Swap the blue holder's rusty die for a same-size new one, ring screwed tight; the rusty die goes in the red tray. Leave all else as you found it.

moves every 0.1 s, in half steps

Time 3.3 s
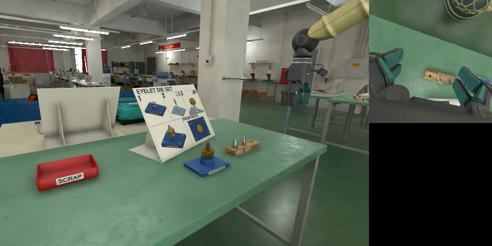C514 R609528443500600500422500437112e680416362

hold
B502500506
B508500520
R496500499 B515500537
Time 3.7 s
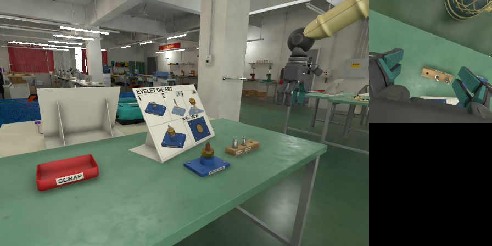C514 R601528443499600500425500434112e677416364

R492502502 B521501552
R493502500 B523501559
B523501558
B520501551
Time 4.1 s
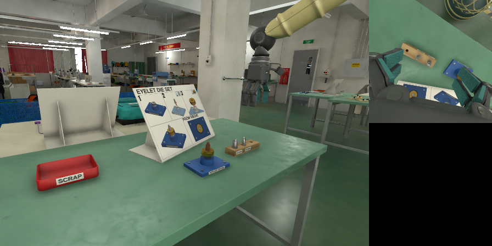C514 R564528437500600500437500422112e653416372

B515501538
R504498499 B508500519
hold
R508496500
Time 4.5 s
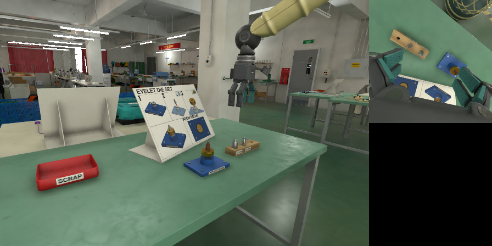C514 R554528435500600500441500419112e643416374

hold
hold
hold
hold
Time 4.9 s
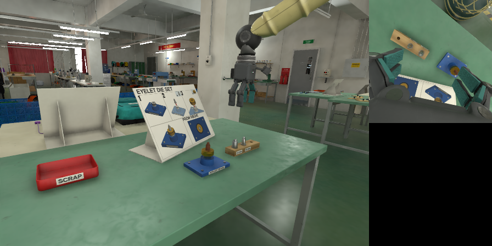C514 R554528435500600500441500419112e644416375

R485504489500516500500
R466512480500532500500
R444520465500536500500
R430524455500536500500
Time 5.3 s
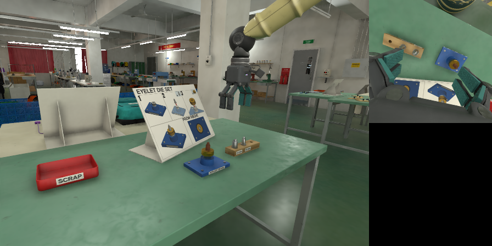C514 R546531429500600500425500434112e635416369

R423528454500538500500
R423532454500538500500
R423534454500536500500
R431538457500536500500
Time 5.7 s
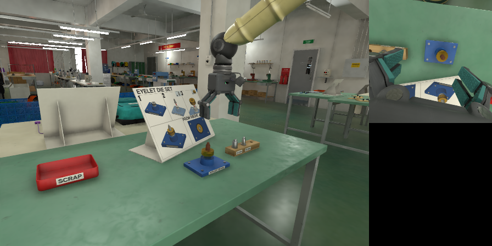C514 R531537420500600500411500454112e617420360

R451536469501536501500
R468532480501534501500
R485518489500520503500
R494506497499506501500
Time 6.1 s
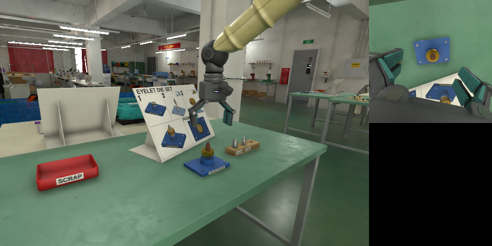C514 R523544415500600500403500476112e606424353

hold
R501498499500500500500
R500502497500502500460
R499514499500512500460
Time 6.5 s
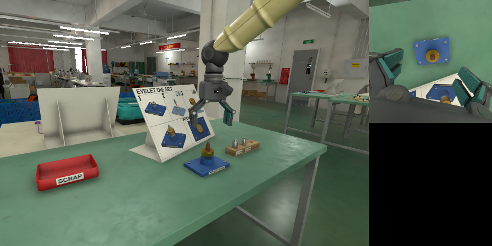C514 R523544415500600500403500477107e606424353

R497532500500524500460
R494556497500528500464
R495572494501528501500
R494570497501528501500
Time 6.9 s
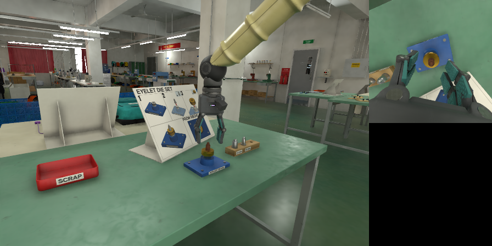C514 R522557415500600500400500498063e598428352

R499560499500530500500
R500544500501530499500
R500532500503526500500e483512502
R500516497501516501500
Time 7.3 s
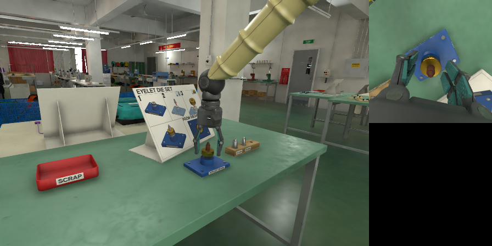C514 R522566414500600501402500518063e592432351

hold
hold
R499498499500500500465
hold
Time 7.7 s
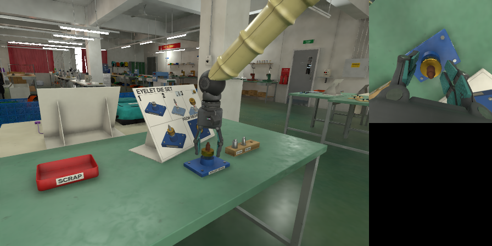C514 R522566414500600500402500519051e592432352

hold
hold
hold
hold
R501502499499454499500
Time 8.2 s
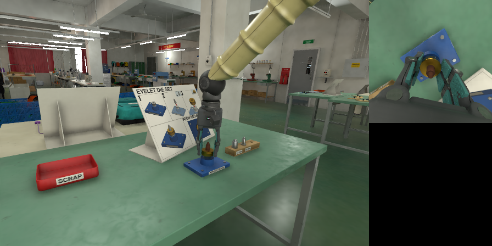C514 R522566414500600501401500515041e592432352

R501502499499406499500
R503502500499388499500
R501502499499386499500
R503502497499386499500
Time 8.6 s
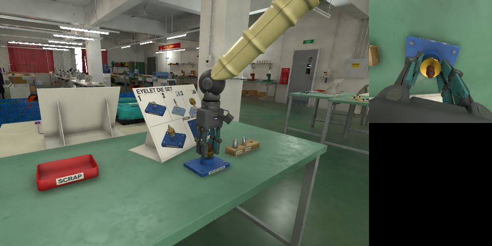C514 R522565415499600501421500438041e601430367

R503502497497388497500
R503502497497388497500
R503502497499386499500
R503502497497386500500
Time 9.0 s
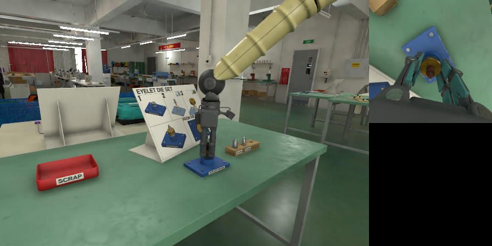C514 R522565415500600501493501400041e611432385

R503502497496386498500
R503502497497386497500
R502502496497388500500e543542593
R502502496496388498500
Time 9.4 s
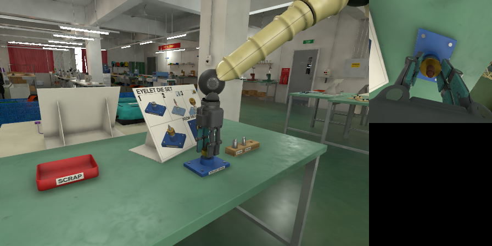C514 R522565415500600502569501427041e620438402

R502502496496386498500
R502502496496384498500
R503502494496386498500
R503502494496386498500
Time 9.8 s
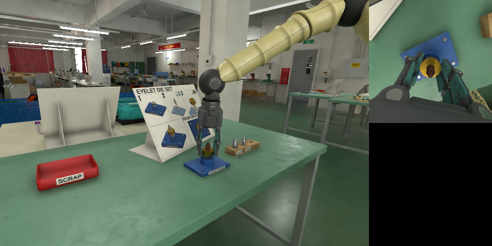C514 R522565415499600502600501493041e627448418

R503502494496388498500
R502502493497388497500e520560558
R502502493497388497500
R502502493497386497500
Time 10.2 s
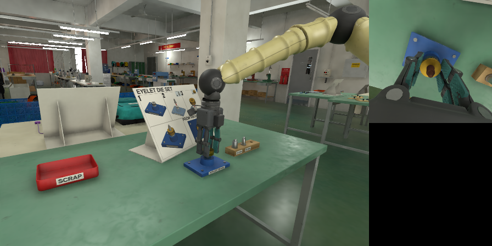C514 R522565415499600501573500569041e631459429

R502502493497392497500
R500502492499434499500
R500502492499474499500
hold
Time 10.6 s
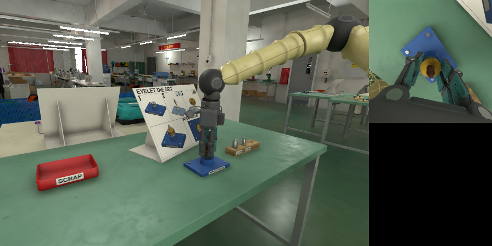C514 R522565415499600501529499596041e633465434

hold
R500504492499500499515
R500504492499500499513
R500502494
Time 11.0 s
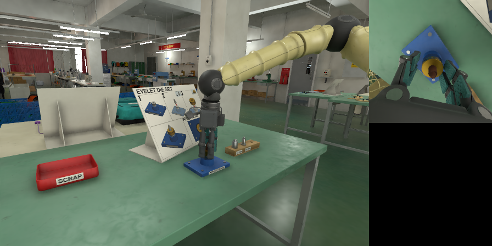C514 R522566414500600501529499596055e632465434

hold
R501498501500508500500
R500498500500544500500e498488491
R500498500500582500500
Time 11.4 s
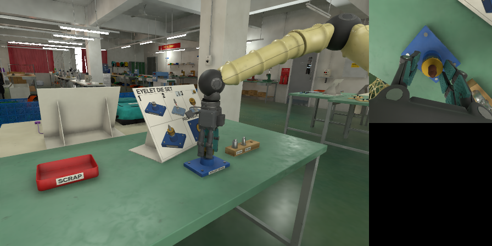C514 R522565414500600500550500587054e632464433

R500500500500600500500
R500500500500606500500
R500500500501606499500e484456458
R500498500501604499500
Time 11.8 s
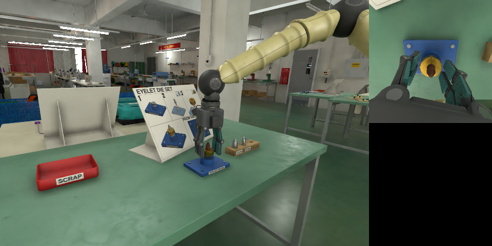C514 R522566414500600500596500526054e629455425

R500500500501602501500
R500498500503604500500
R500498500501604499500e476458444
R500498500500606500500
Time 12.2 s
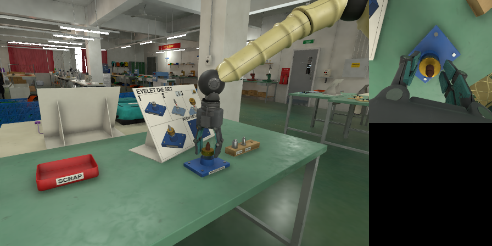C514 R522566414500600500587500450054e624445413

R500500500500604500500
R500498500501602499500
R499498499501604499500
R500500500501604501500
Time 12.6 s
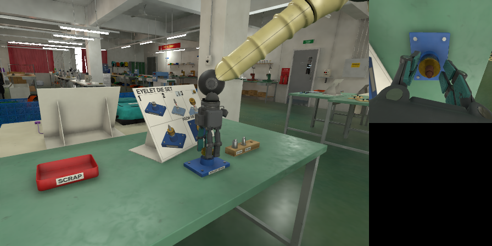C514 R522566414500600500527500404054e617437398

R500500500501604501500
R500498500501604499500e461478427
R500498500501604499500
R500500500500606500500
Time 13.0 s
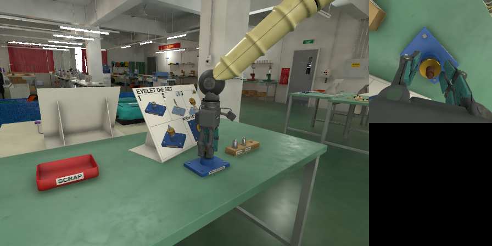C514 R522566414500600500460500408054e609431382

R500500500500604500500
R500498500500602500500
R500500500503604500500
R500500500503602500500
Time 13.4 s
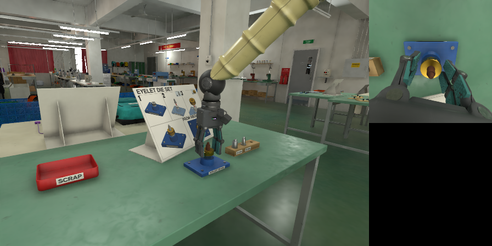C514 R522566414500600500407500464054e600430364

R499500499500602500500
R500500500500604500500
R500500500500598500500e470510452
R499498499500592500500e491504484
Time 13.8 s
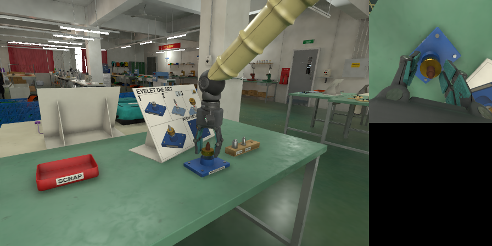C514 R522566414500600500411500546054e591432350

R501500501500562500500e501498501
R501500501500526500500
R499500499500506500500
R499500499500500500474
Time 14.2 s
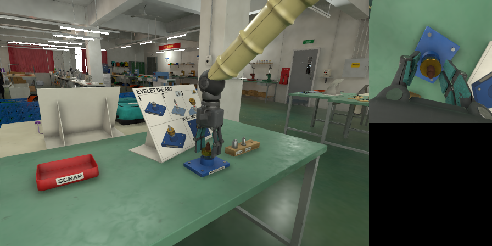C514 R522566414500600500423500563054e591432350

hold
hold
hold
hold
hold
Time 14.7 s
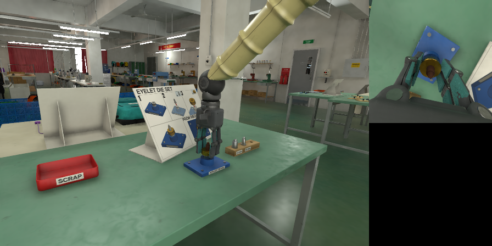C514 R522566414500600500422500563042e591432350

R501500499500454500500
R501500499500406500500
R503500500500388500500
R503500500499388499500e555492591
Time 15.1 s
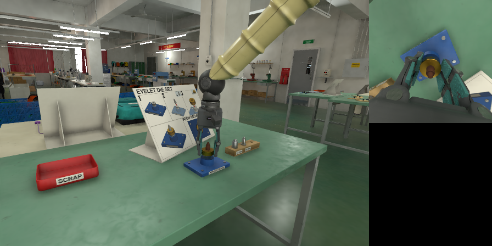C514 R522566414500600501400500503042e597430360

R501500499499386499500
R501500499497388500500
R501500499496388498500
R501502499497386497500
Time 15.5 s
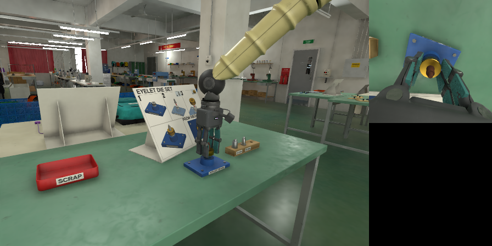C514 R522565415500600501431501428042e608431379

R501502499497388500500
R501502499497388500500
R501502499497386500500e548536594
R501502499497386500500
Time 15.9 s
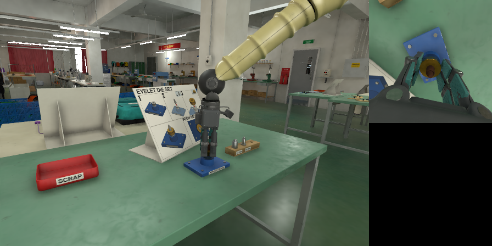C514 R522565415500600501508501400042e617436397

R501502499496388498500
R501502499496390498500
R501502499496388498500
R501502499496386498500e531558580
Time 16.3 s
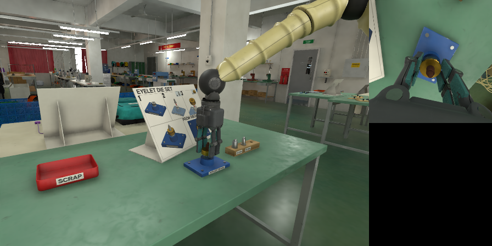C514 R522565415499600501572502430042e625444413

R501502499497386497500
R501502499497388497500
R501502499497388497500
R501502499497388497500e517558555
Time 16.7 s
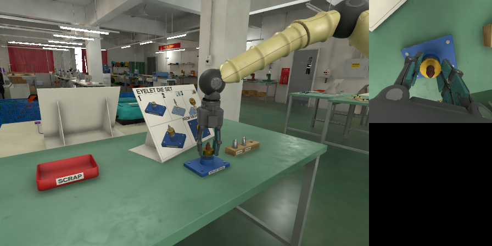C514 R522565415499600501599501517042e630455426

R501502499497388497500
R501502499497386497500
R501502499499388499500
R500500500499388499500e508548536
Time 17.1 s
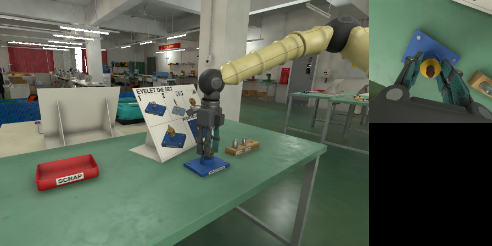C514 R522565415499600500553500585042e633466435

R500500500499390499500
R500500500500398500500
R500500500500432500500
R500500500500474500500
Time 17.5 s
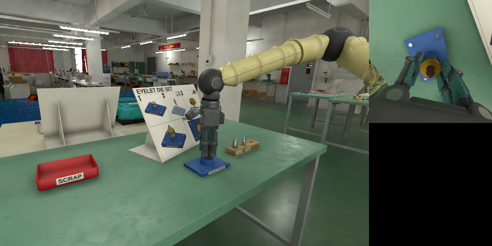C514 R522565415500600500495500600042e634473440

hold
hold
R501502501500500500514
R501500501500500500512
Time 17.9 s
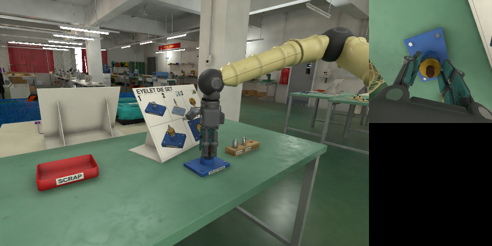C514 R522565416500600500495500600055e634473440

R500500500
hold
R499500496500520500500e499500499
R500500497500562500500
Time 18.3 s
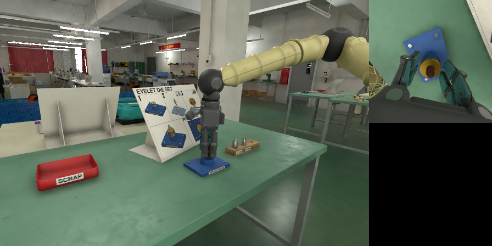C514 R522565415500600500507500600054e634473440

R500500500500594500500
R500496500500606500500e493462474
R500498497501608499500
R500500500501610499500e490458468
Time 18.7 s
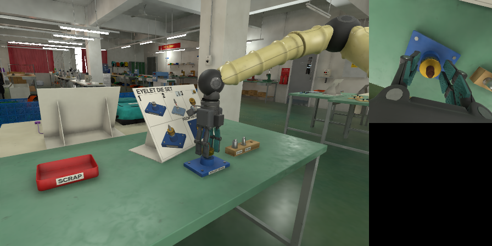C514 R522565415500600500568500573054e632465434

R501500499503612500500
R501498499501612501500
R500498497500610500500e485454457
R499498499501610499500
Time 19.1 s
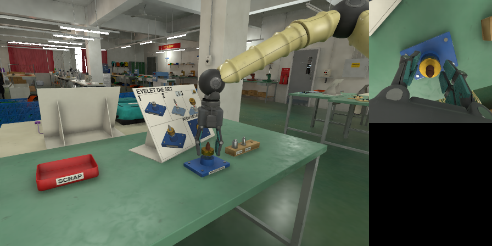C514 R522565415500600500599500488054e630455426

R500500500501612499500e479454449
R500498500500612500500
R501498499500610500500
R500500500501612499500
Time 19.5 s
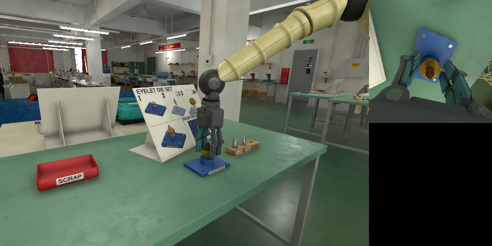C514 R522565415500600499558500418054e625445414

R499498499503610500500e468456429
R499498499503612500500
R500500500500612500500
R500500500500610500500
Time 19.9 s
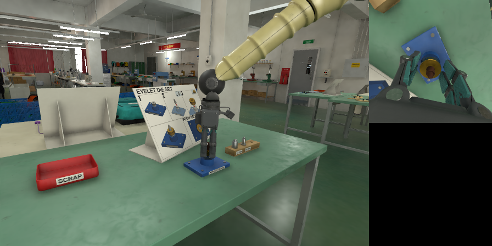C514 R522565415500600500477500403054e617436397

R500498500501610499500e460472420
R501498499501610499500
R501500499500612500500
R499500499501612501500
